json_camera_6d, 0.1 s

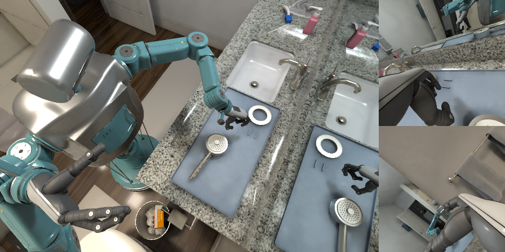R -138 90 322, 89 -45 9, 45 80 -39, 96, tips 15 -12 123, 21 106 124, 4 106 125. L 220 8 879, 9 66 74, -97 22 -8, 22, tips 16 -21 107, 17 -72 107, 7 -44 74. Base. Camera 879, -3 -44 -90
{"right": {"position": [-0.138, 0.090, 0.322], "rotation": [-0.101, -0.385, -0.917, 0.450, 0.805, -0.387], "gripper": 0.096, "thumb": [0.015, -0.012, 0.123], "index": [0.021, 0.106, 0.124], "middle": [0.004, 0.106, 0.125]}, "left": {"position": [0.220, 0.008, 0.879], "rotation": [0.216, 0.716, -0.664, -0.973, 0.218, -0.082], "gripper": 0.022, "thumb": [0.016, -0.021, 0.107], "index": [0.017, -0.072, 0.107], "middle": [0.007, -0.044, 0.074]}, "base": [0.000, 0.000, 0.000]}

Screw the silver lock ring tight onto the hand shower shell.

{"right": {"position": [-0.138, 0.090, 0.322], "rotation": [-0.101, -0.385, -0.917, 0.450, 0.805, -0.387], "gripper": 0.096, "thumb": [0.015, -0.012, 0.123], "index": [0.021, 0.106, 0.124], "middle": [0.004, 0.106, 0.125]}, "left": {"position": [0.265, -0.022, 0.890], "rotation": [0.258, 0.777, -0.574, -0.964, 0.250, -0.094], "gripper": 0.022, "thumb": [0.016, -0.021, 0.107], "index": [0.017, -0.072, 0.107], "middle": [0.007, -0.044, 0.074]}, "base": [0.000, 0.000, 0.000]}
